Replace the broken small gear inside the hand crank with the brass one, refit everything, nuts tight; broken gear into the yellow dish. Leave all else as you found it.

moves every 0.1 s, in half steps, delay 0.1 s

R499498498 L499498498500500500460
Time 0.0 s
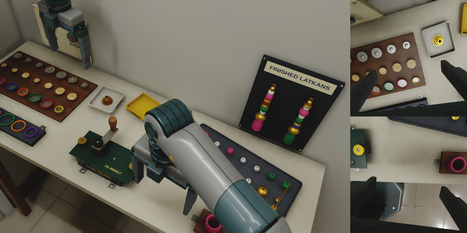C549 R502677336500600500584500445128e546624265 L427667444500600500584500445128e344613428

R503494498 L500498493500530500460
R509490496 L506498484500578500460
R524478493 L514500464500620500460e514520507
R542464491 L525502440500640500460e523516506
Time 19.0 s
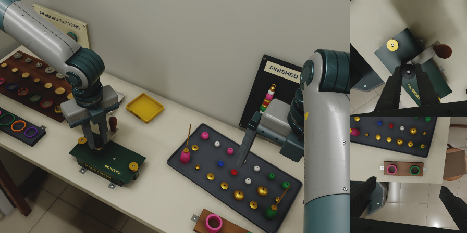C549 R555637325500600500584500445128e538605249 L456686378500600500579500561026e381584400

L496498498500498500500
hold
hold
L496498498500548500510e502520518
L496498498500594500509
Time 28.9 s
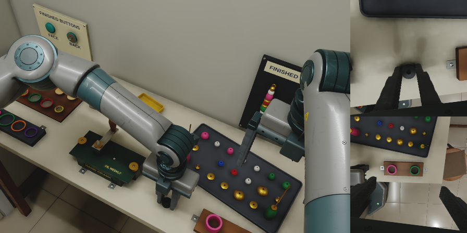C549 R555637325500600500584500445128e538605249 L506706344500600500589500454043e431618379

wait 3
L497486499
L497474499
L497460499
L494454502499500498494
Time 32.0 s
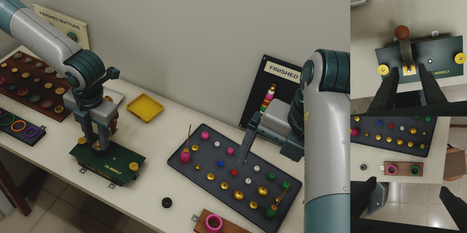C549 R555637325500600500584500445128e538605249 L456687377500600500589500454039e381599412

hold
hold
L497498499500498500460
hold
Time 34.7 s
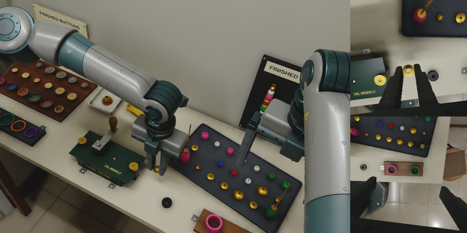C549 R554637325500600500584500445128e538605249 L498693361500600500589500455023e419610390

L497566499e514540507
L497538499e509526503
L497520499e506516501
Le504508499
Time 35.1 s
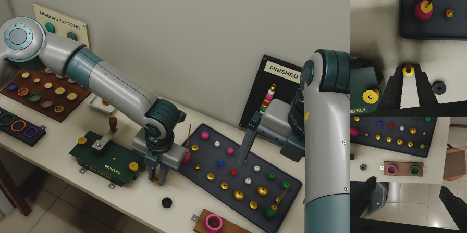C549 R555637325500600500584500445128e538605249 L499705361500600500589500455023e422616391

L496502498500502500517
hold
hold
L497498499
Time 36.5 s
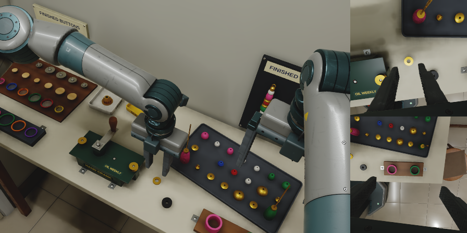C549 R555637325500600500584500445128e538605249 L498688361500600500589500454040e419607389

L411464533e425464550
L390472541e407464563
L376480545e396470568
L370486547e392476566
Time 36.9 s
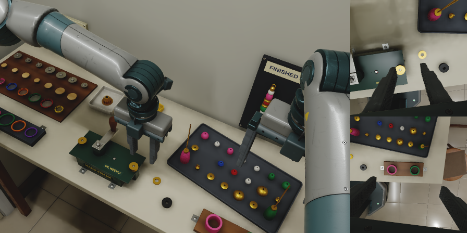C549 R555637325500600500584500445128e538605249 L486681366501600500589500455048e407600396

L370494547e390482562
L376502545e394490557
L402510537e419500545
L435516525e448506530
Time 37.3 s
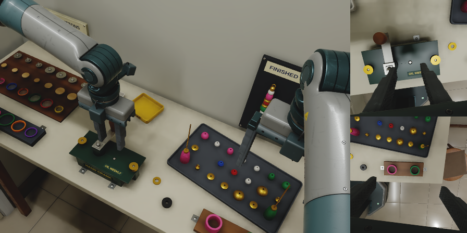C549 R555637325500600500584500445128e538605249 L465679374501600500589499455048e387596407

L466512511
L485506503
hold
hold
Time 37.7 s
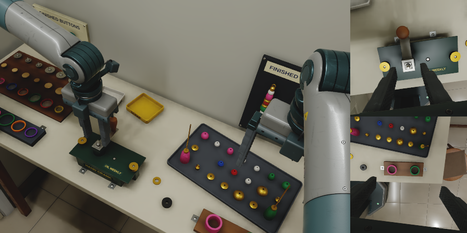C549 R555637325500600500584500445128e538605249 L456682377500600500589500455048e380596411

hold
L497518499500498500500
L497536499500496500500
L497552499
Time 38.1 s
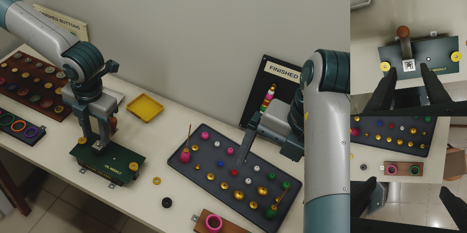C549 R555637325500600500584500445128e538605249 L456682377500600500589500455048e380596411

L498552501
L497538499
L497520499
hold
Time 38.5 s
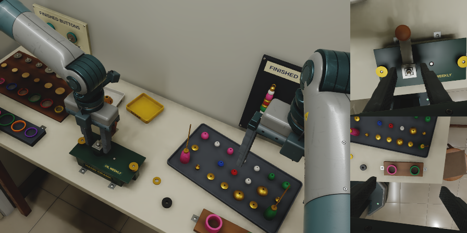C549 R555637325500600500584500445128e538605249 L456690378500600500590500456048e382601413

hold
hold
L497500499499500498460
L497500499499500498460
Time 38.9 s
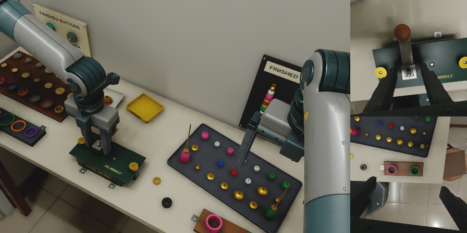C549 R555637325500600500584500445128e538605249 L456692377500600500590500456048e382601413

L497498499500500500460
hold
hold
L497498499500500500460
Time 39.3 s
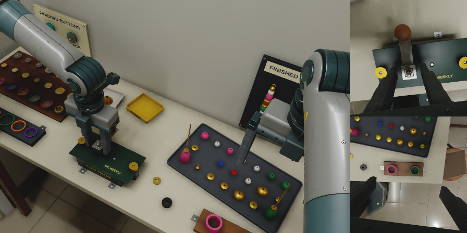C549 R555637325500600500584500445128e538605249 L456692377500600500590500456030e382601413

L497500499500500500490
L497498499499500498490
L497498499500500500490
hold
L497498499500500500500
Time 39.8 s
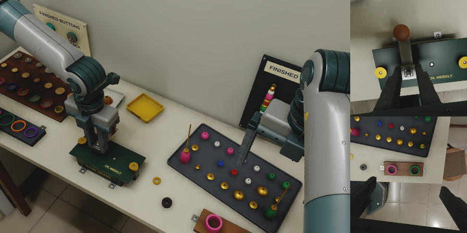C549 R555637325500600500584500445128e538605249 L456692377500600500590500456028e382601413

hold
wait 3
L497476499e497488495
L497450499e490476490
L497420499e484464484
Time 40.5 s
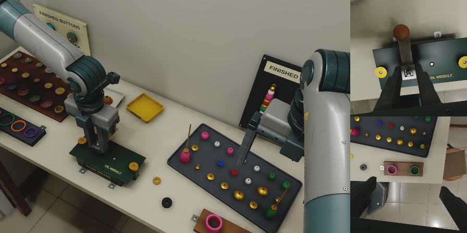C549 R555637325500600500584500445128e538605249 L456690378500600499590500456028e382601413

L492410503e478464486
L475428520e463474499
L453458541502500499500
L427494567503502498500
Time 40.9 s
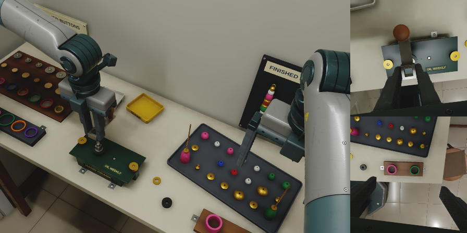C549 R555637324500600500584500445128e538605249 L454677379500600500590500456028e378594411

L410516581
L401532586504504499500e397530543
L404540582e400534538
L422544567504502499500e419534531
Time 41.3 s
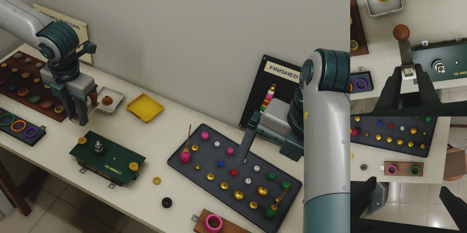C549 R554637325500600500584500445128e538605249 L440680393501600501589499455028e361597418

L443546548e445534525
L467550527503502501500e475530520
L483556511e497530517
L495572503e514536517
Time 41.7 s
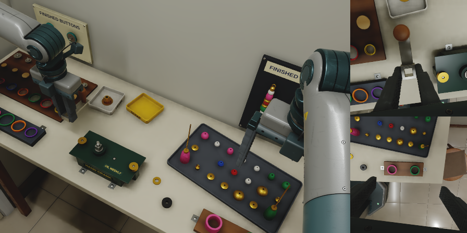C549 R554637325500600500584500445128e538605249 L431689401501600502589500454028e350603423

L497586499e521544520
L499580498e520540518
L497562499
L499536498
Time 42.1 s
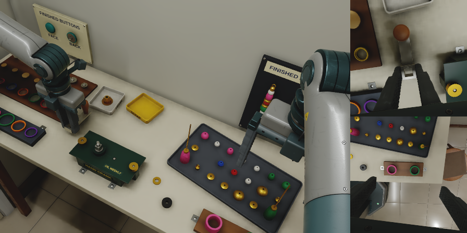C549 R555637325500600500584500445128e538605249 L431703401501600502589500454028e352609426

L496520498
hold
L497502499501500497510
L497502499500500500504
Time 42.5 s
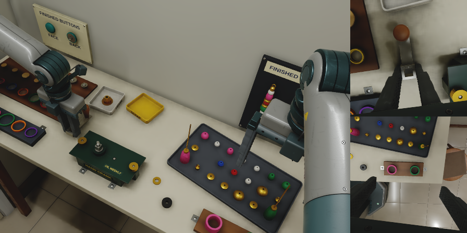C549 R555637325500600500584500445128e538605249 L430706401501600503589500454028e353612427

L497500499
hold
hold
hold
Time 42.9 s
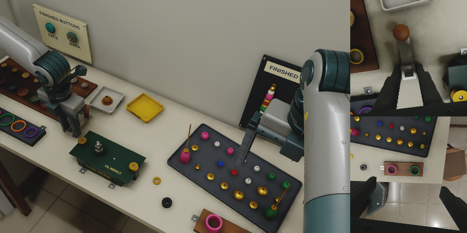C549 R555637325500600500584500445128e538605249 L430707401501600503589500454032e354612427

hold
L497498499499500498516
hold
hold
hold
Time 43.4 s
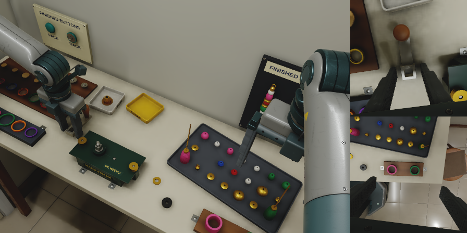C549 R555637325500600500584500445128e538605249 L430707401502600503589500454048e353612427

L497488499
L497466499
L499452498500524500500
L501456497500568500500e490496500
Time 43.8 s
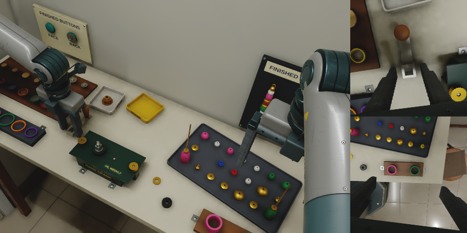C549 R555637325500600500584500445128e538605249 L430705401502600502589500454048e353611426

L501466494500608500494e492512506
L504472492500630500500e497520509
L507470488500638500500e504524509
L509470484500640500500e508522509
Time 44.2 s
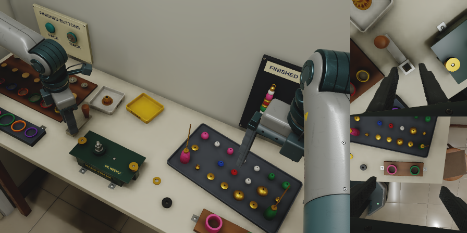C549 R555637325500600500584500445128e538605249 L431697400503600501545499411042e351612427

L509472482500638500500e514522507
L509474482501638502500e519522507
L511476481501638502500e523522506
L513476479500638500500e528522505
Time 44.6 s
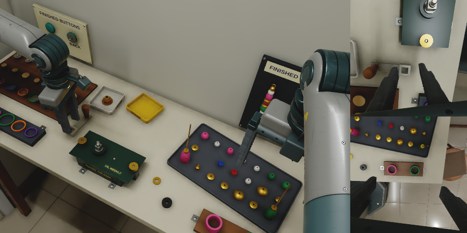C549 R555637325500600500584500445128e538605249 L433693398502600499475499403042e352615428

L513476479500638500500e528522505
L511478478502638499500e529522504
L513480477502638499500e533520502
L515480475502638499500
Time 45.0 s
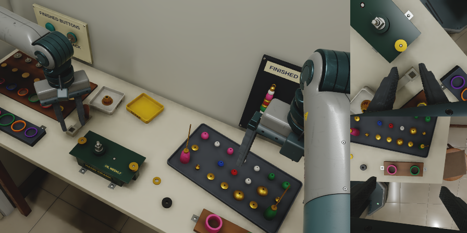C549 R555637325500600500584500445128e538605249 L436689394501600498407500463042e357619429

L516480477502638499500
L515484475502638499500e537526501
L515486475502638499500e539526500
L516488474500638500500e539526500
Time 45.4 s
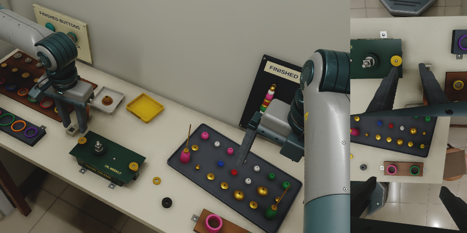C549 R555637325500600500584500445128e538605249 L439686390500600499406500534042e363622429

L516494474499638498500e538526499
L516502474499638498500
L513508479501638497500
L507510488501638497500
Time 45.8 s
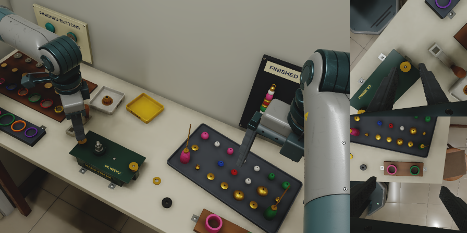C549 R555637325500600500584500445128e538605249 L442685385499600499471501596042e369626429

L501508494501614497500e514532503
L499504498500570500500e507520503
hold
hold
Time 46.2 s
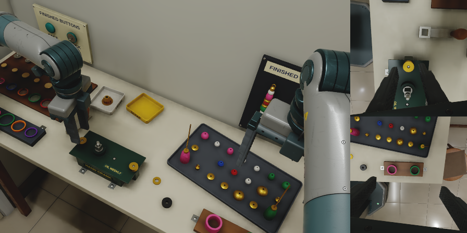C549 R555637325500600500584500445128e538605249 L443687384500600500529500596042e372632429

hold
hold
L496514498499502498500
L496530498499506498500
L496546498
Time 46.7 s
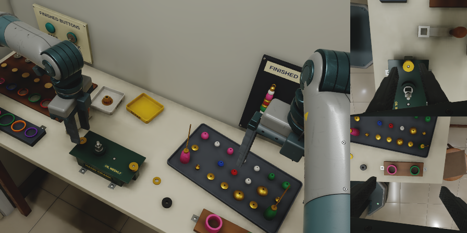C549 R555637325500600500584500445128e538605249 L443687384500600500532500595042e372633429

L499546498
L499534498
L497518499
hold
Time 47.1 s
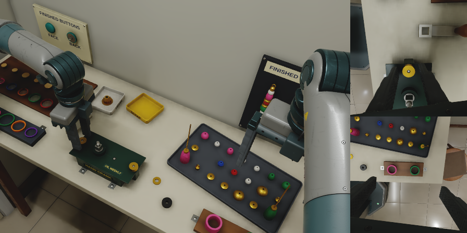C549 R555637325500600500584500445128e538605249 L443695384500600499534501594042e372638430

L497500499
hold
L499498498500500500460
L497498499500500500460
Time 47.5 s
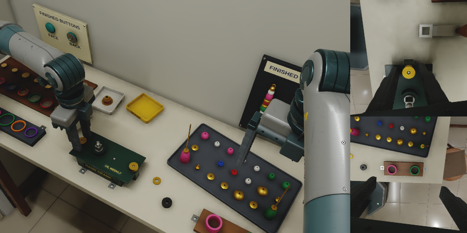C549 R555637325500600500584500445128e538605249 L443696384500600499534501594042e372639430

L497498499500500500460
hold
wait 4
L497498499500454500500
L497498499500406500500e496478498
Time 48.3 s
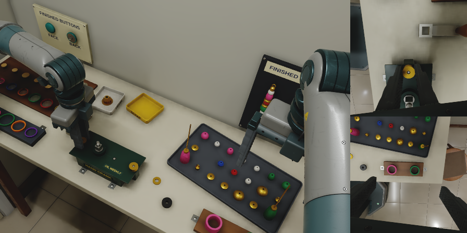C549 R555637325500600500584500445128e538605249 L443696384500600499534501594024e372639430

L497498499500370500500
L497498499500362500500
L497498499500360500500
L497498499500358500500e497472495
